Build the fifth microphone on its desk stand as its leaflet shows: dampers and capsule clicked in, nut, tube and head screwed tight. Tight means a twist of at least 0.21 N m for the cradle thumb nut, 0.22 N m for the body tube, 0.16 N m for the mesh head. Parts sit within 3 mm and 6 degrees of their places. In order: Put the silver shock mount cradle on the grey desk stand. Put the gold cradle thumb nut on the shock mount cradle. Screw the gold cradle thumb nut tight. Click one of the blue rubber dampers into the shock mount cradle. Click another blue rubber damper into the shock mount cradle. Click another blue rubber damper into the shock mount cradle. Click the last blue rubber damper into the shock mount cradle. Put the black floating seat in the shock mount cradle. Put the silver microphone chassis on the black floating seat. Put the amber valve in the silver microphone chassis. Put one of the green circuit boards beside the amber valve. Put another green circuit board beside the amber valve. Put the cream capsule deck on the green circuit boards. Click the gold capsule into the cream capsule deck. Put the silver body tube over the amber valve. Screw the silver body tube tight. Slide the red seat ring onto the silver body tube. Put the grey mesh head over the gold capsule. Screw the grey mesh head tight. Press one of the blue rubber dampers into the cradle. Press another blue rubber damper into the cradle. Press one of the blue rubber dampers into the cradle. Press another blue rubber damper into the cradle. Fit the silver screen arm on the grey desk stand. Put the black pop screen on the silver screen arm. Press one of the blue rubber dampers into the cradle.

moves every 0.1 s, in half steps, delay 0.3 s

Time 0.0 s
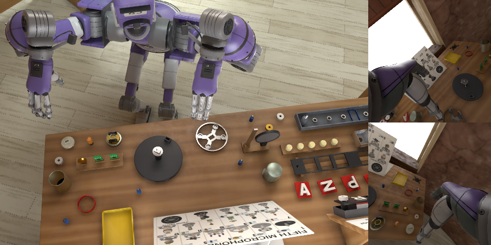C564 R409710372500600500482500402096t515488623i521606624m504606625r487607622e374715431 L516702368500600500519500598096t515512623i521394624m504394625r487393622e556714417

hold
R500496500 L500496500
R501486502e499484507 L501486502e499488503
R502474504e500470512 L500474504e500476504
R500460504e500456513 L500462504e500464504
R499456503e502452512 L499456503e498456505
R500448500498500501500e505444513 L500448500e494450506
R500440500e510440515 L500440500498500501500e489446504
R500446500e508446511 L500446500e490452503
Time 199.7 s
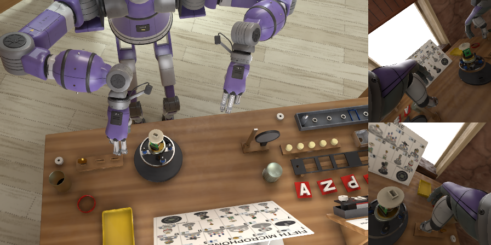C564 R456742352500600500485500401058t515510625i524583625m506583625r490540566e386685394 L541727380496598480519521596046t515484624i524423625m506423625r490460566e593702471

R385568490500478500500
R408564493500482500500
R431562494500488500500
R464542497500494500500
R485520497
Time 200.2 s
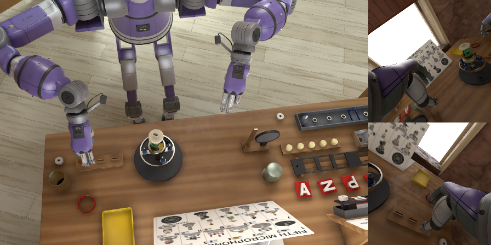C564 R423761349500600500509500400058t515510625i524583625m506583625r490540566e357699416 L541727380496598480519521596046t515484624i524423625m506423625r490460566e593702471

R497504499
hold
hold
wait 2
Rt500503500i500497500m500497500
Rt500509500i500491500m500491500
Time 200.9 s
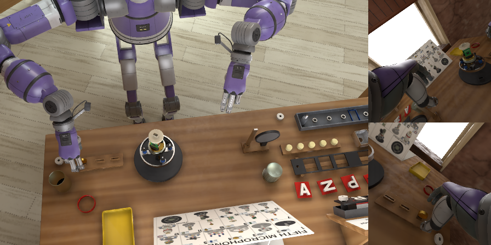C564 R416768348500600500514500401058t515510625i524583625m506583625r490540566e355701419 L541727380496598480519521596046t515484624i524423625m506423625r490460566e593702471

Rt500511500i500488500m500488500
Rt500511500i500488500m500488500
Rt500511500i500495500m500495500
Rt500504500i500494500m500495500
Rt500504500m500496500
Rt500503499i500497499m500497499
Rt501509498i500496499m500496499r500500498
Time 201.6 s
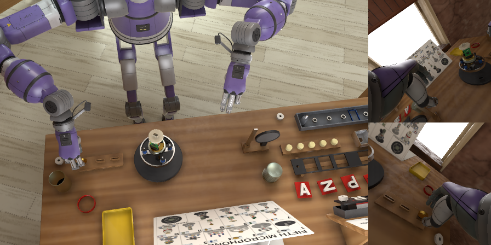C564 R416768348500600500513500401030t515525625i524569626m506569625r490540566e355701418 L541727380496598480519521596046t515484624i524423625m506423625r490460566e593702471

Rt500503500i500498500m500499500r499500500
Rt500505499i500497500m500497500r500500499
Rt500497501i500501501m500501501r500500501
R500506500i500502500
R500522500500498500500e501500497
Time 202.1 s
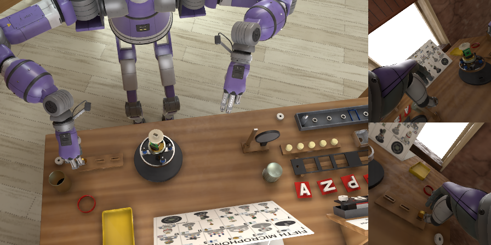C564 R416768348500600500513500401018t515531624i524564625m506564625r490540565e355701418 L541727380496598480519521596046t515484624i524423625m506423625r490460566e593702471

R500536500500496500500t500498500e505502493
R499536498
R498530501
hold
R500506500
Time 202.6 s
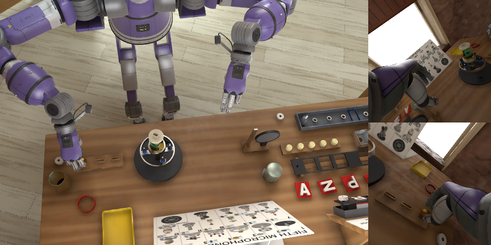C564 R416773348500600500515500401022t515528624i524565625m506565626r490540566e356701418 L541727380496598480519521596046t515484624i524423625m506423625r490460566e593702471

hold
R500500500
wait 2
Rt500501500m500499499
Rt500505500i500496500m500494499
Rm500495500
Rt500505500i500496500m500496500
Rt500504500i500496500m500496500
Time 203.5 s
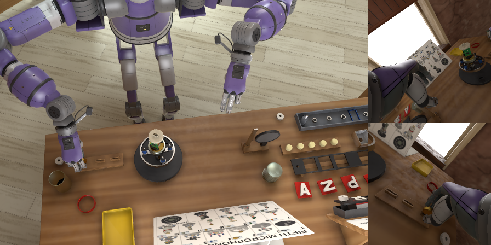C564 R416776349500600500515500401022t515528624i524565625m506564625r490540566e356702417 L541727380496598480519521596046t515484624i524423625m506423625r490460566e593702471

Rt500504500i500496500m500495500
Rt500504500i500496500
Rt500504500i500495500m500495500
Rt499500500i500495500m501500500
Rt500504499i500499500m500498499
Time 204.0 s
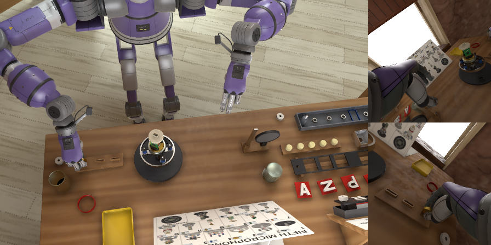C564 R416776348500600500515500401007t515535624i524559625m506557625r490540566e356702417 L541727380496598480519521596046t515484624i524423625m506423625r490460566e593702471

Rt501511496i499497498m500496497r500500498
Rt502518493i498495497m499492496r500500497
Rt502518493i498493497
R500490500m499491496r500500497
R500478500t501515494i499492497r500500497
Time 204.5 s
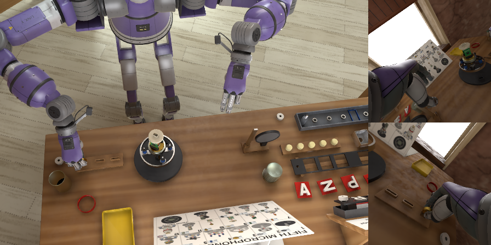C564 R416776349500600500515500401004t515537624i524557625m506556625r490540565e356702417 L541727380496598480519521596046t515484624i524423625m506423625r490460566e593702471

R502454499500502500500
R504432500502506499500r500500497
R513408500500514500500
R526392502500520500500e510462485
R550388504500524500500m500492496r500501498e531454465
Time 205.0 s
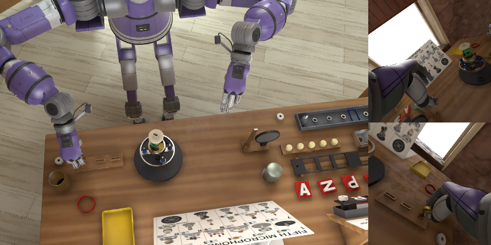C564 R417767348500600500513500401003t516538624i524557625m506555625r490540560e355700418 L541727380496598480519521596046t515484624i524423625m506423625r490460566e593702471

R572392506502526499500e547446449
R593412508503530501500e573446428
R611432508501532502500r500501499e595444419
R623450508500532500500e617446418
R623458508500530500500
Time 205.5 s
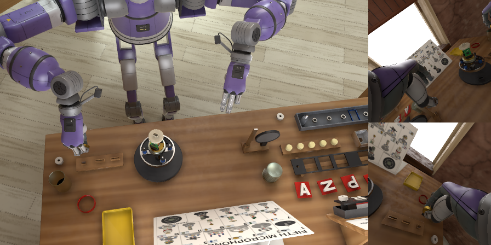C564 R430741350501600500492500400003t516538624i524557625m506555625r490541557e364689409 L541727380496598480519521596046t515484624i524423625m506423625r490460566e593702471

R622462511500530500500r500501499
R624462510500528500500
R624462510500526500500e639466467
R617464509500522500500e634468482
R593470508500516500500
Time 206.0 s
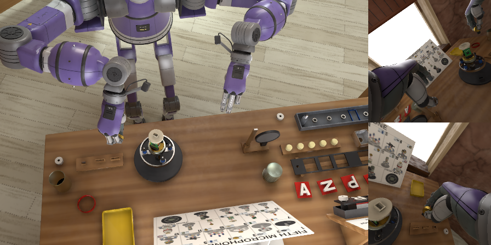C564 R458731352500600500467500406003t516538624i524557625m506555625r490543556e389679394 L541727380496598480519521596046t515484624i524423625m506423625r490460566e593702471

R569478506500510500500
R539488504
hold
R503498501499500498500
hold
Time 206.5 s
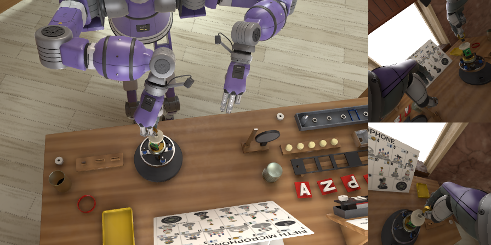C564 R483723354500600500453500412003t516538624i524557625m506555625r490543556e421673390 L541727380496598480519521596046t515484624i524423625m506423625r490460566e593702471

hold
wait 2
R499502498
R497506499498498501500
R498510501496494502500
R499512503495492503500
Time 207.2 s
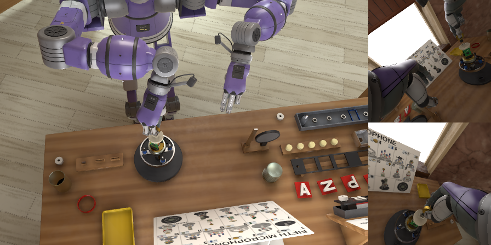C564 R484723354501600500453500412003t516538624i524557625m506555625r490543556e421673390 L541727380496598480519521596046t515484624i524423625m506423625r490460566e593702471

R499512503497494504500
R498512501499496503500
R500512500
R500512500
R500510500
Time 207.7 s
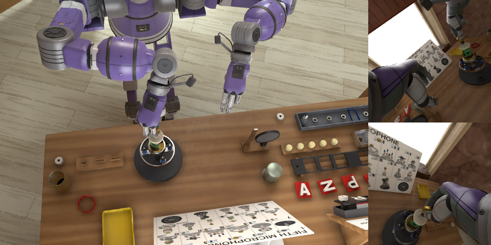C564 R483725354498600498457497410003t516538624i524557625m506555625r490543556e420674389 L541727380496598480519521596046t515484624i524423625m506423625r490460566e593702471

R500512500
R500512500
R500514500
R500514500
R500500500500500500500
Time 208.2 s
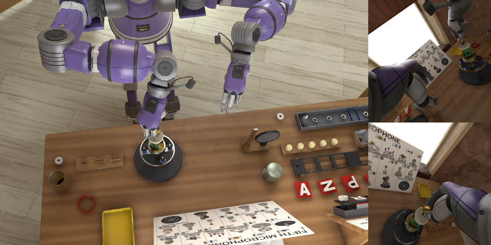C564 R483728354498600497458497409003t516538624i524556625m506555625r490543556e420676389 L541727380496598480519521596046t515484624i524423625m506423625r490460566e593702471

hold
hold
hold
R500502500
hold
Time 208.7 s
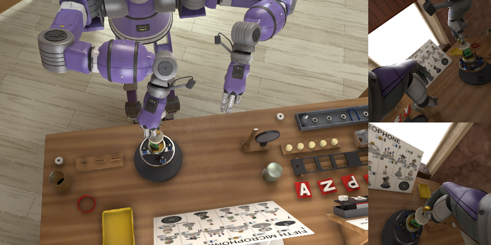C564 R483728354498600497458496409003t516538624i524556625m506555625r490543556e420676389 L541727380496598480519521596046t515484624i524423625m506423625r490460566e593702471

Rt501514496
Rt501506498i499497499m500497498
Rt500500499i500501500m500501500
Rt500499500
Rt500499500i500502500m500502500
Rt500498500i500502500m500502500
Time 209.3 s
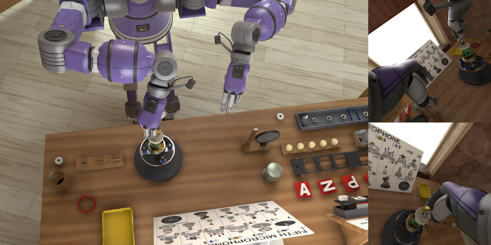C564 R483728354499600497458497409004t516537624i523557625m507555625r490543556e420676389 L541727380496598480519521596046t515484624i524423625m506423625r490460566e593702471

Rt500497500i500504500m500504500
Rt500490500i500509500m500511500r500498504
Rt500485500i500514500m500516500r500499505
Rt500482500i500518500m500518500r500499505
Rt500481500i500519500m500518500r500499506
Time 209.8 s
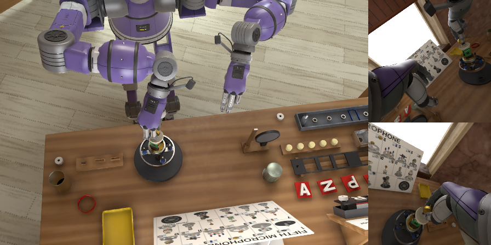C564 R483729354498600497458497409012t515533624i524561625m507559625r490543556e420676389 L541727380496598480519521596046t515484624i524423625m506423625r490460566e593702471

Rt500485500i500514500m500514500r500499505
Rr500499504
hold
hold
hold
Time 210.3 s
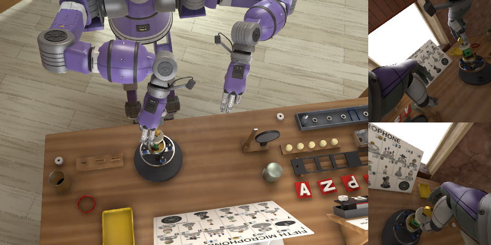C564 R483728354498600497458497409062t515508624i524586625m507585625r490540565e420676389 L541727380496598480519521596046t515484624i524423625m506423625r490460566e593702471

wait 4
R500498500
R497480499
R492456498500498500500
R459466488500482500500
R418500474500460500500e383506511
R385534465502442499500e339530522
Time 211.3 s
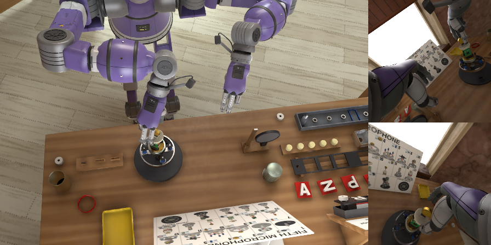C564 R483724354499600497458497409066t515506624i524587625m507587625r490540566e419674389 L541727380496598480519521596046t515484624i524423625m506423625r490460566e593702471

R378548464502430499500
R387552468503426501500
R391552468501422502500
R397548470501424502500
R398548471503424501500e414546563
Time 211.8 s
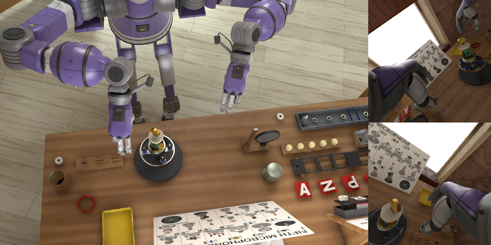C564 R457731346500600498507498400066t515506624i524587625m507587625r490540566e383683396 L541727380496598480519521596046t515484624i524423625m506423625r490460566e593702471

R402544471502428499500e439534547
R407544471500430500500
R407546471500432500500
R406542469499432503500
R404548470499434503500e509544488
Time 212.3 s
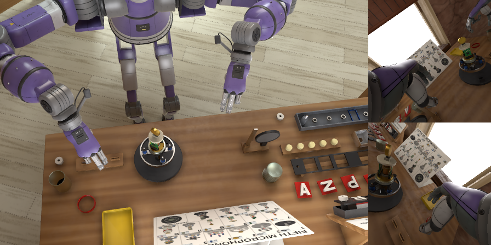C564 R432743339500600500566500425066t515506624i524587625m507587625r490540566e363694409 L541727380496598480519521596046t515484624i524423625m506423625r490460566e593702471

R399556469501432502500
R402560471501438502500
R423558476500452500500
R451548486499468503500
R477528495499484503500
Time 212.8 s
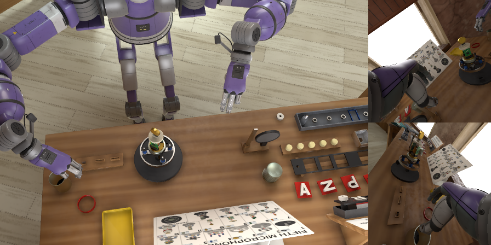C564 R407756331501600500597500474066t515506624i524587625m507587625r490540566e367705405 L541727380496598480519521596046t515484624i524423625m506423625r490460566e593702471

R492510498
hold
hold
hold
hold
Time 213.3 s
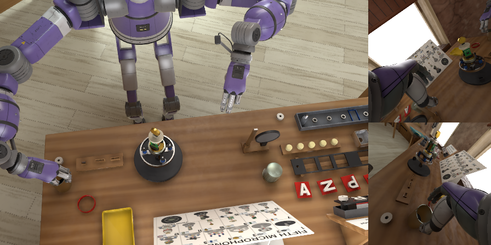C564 R401762329501600500599499489066t515506624i524587625m507587625r490540566e373708401 L541727380496598480519521596046t515484624i524423625m506423625r490460566e593702471

hold
R500518500
R500534500
R501538502
R501528502
hold
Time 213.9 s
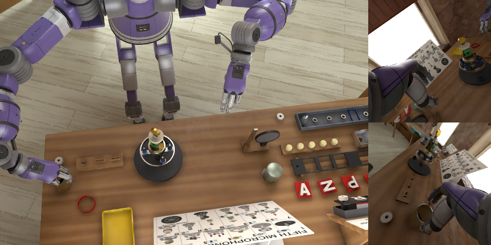C564 R401765329500600500599500488066t515506624i524587625m507587625r490540566e373709401 L541727380496598480519521596046t515484624i524423625m506423625r490460566e593702471

R500504500
hold
hold
hold
Rt500507500i500494500m500495500
hold
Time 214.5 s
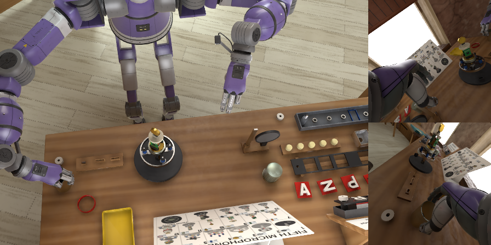C564 R401769329500600500599500489066t515506624i524587625m507587625r490540566e373711400 L541727380496598480519521596046t515484624i524423625m506423625r490460566e593702471

Rt500507500i500494500m500495500
Rt499505500i500495500m500495500
Rt499500500i500495500m500495500
Ri500495500m500495500
Ri500501500m500495500
Rm500495500
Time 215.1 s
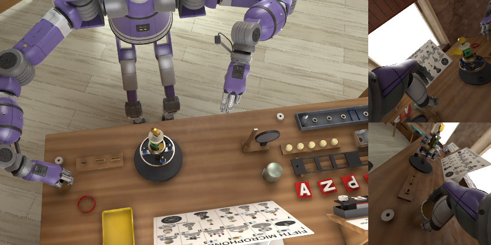C564 R401769329500600500599500488052t515513624i524579625m507580625r490540566e373711400 L541727380496598480519521596046t515484624i524423625m506423625r490460566e593702471

Rt501504500i500498500m500499500
Rt501513499i499493499m500496499r500500498
Rt501522498i499489499m499493498r500500497
Rt501523496i499490498m499490497
R500492500t501523496i499488498m500489497r500500497
R500478500m500488497r500500497
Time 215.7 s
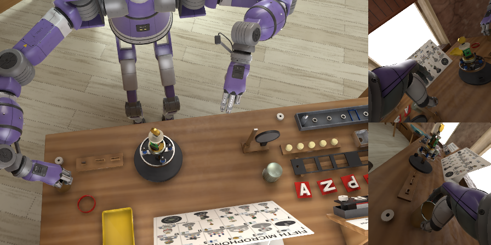C564 R401769329500600500599500488050t515512624i524577625m507576625r490540565e373711400 L541727380496598480519521596046t515484624i524423625m506423625r490460566e593702471

R508454502500498500500
R523432505500496500500r500501497e490464503
R545418512500494500500
R570412519500494500500
R590414526502492499500r500501498
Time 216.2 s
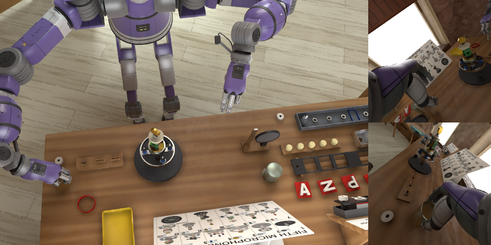C564 R401765330500600500599500489047t515514624i524576625m506576625r490540560e373710401 L541727380496598480519521596046t515484624i524423625m506423625r490460566e593702471

R598422529502492499500
R602428529502490499500e517468489
R600430529500490500500r500501499e523466483
R605430529500490500500e531464481
R603432530500490500500
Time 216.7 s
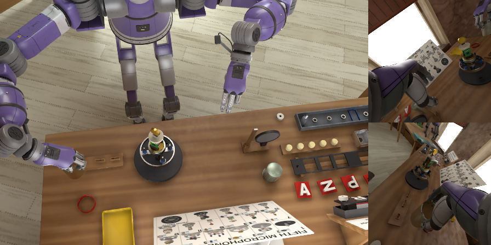C564 R422742336500600500600500496047t515514624i524576625m506576625r490542557e372699400 L541727380496598480519521596046t515484624i524423625m506423625r490460566e593702471

R603430530501488497500
R603432530502488499500
R603428530500490500500e557462476 Le502500499
R603428530500490500500e563458477
R600434529501492497500e566460480 Le498506501
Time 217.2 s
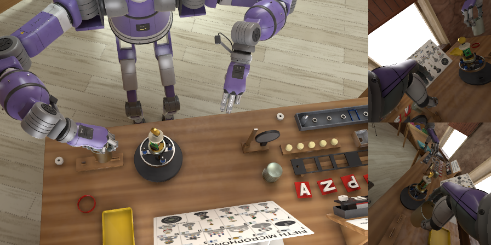C564 R448725343500600501600500505047t515514624i524576625m506576625r490543556e382691395 L541727380496598480519521596046t515484624i524423625m506423625r490460566e593701471

R605432529501492497500e573460483
R598458529500494500500e569470485
R582486526500494500500e553486489
R554520516e531506490
R523540505e504516495
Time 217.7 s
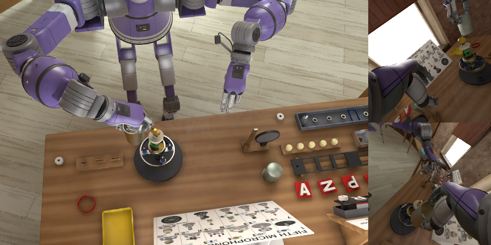C564 R471709350500600501599500512047t515514624i524576625m506576625r490543556e396682390 L541727380496598480519521596046t515484624i524423625m506423625r490460566e593702471

R504536500499500498500e492516498
R497520499
hold
Rt500522496
hold
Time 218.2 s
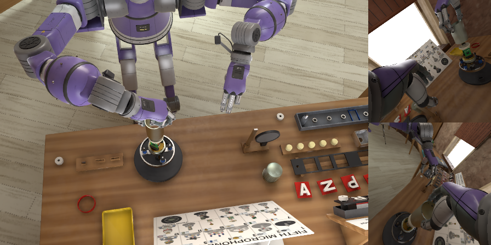C564 R484713354499600501599500515047t515514624i524576625m506576625r490543556e403683388 L541727380496598480519521596046t515484624i524423625m506423625r490460566e593702471

hold
hold
hold
R500502500
R501506502
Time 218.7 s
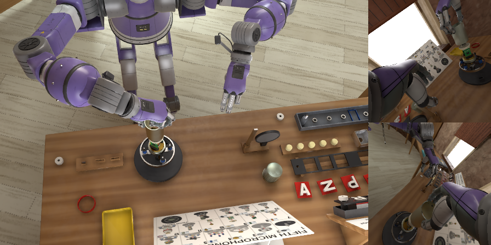C564 R484713354500600501599500515047t514514624i524576625m506576625r490543556e403683388 L541727380496598480519521596046t515484624i524423625m506423625r490460566e593702471

R501510502
R501512502
R499512503
R499512503
R500512500
R500512500
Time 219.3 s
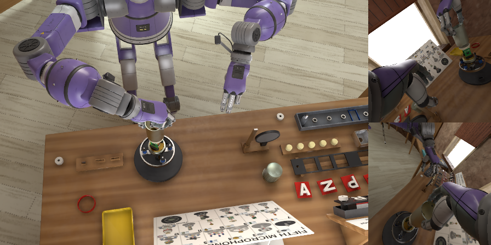C564 R484716354500600501599500515047t514514624i524576625m506576625r490543556e402684388 L541727380496598480519521596046t515484624i524423625m506423625r490460566e593702471

R500510500
R500510500
R500512500
R500512500
R500508500
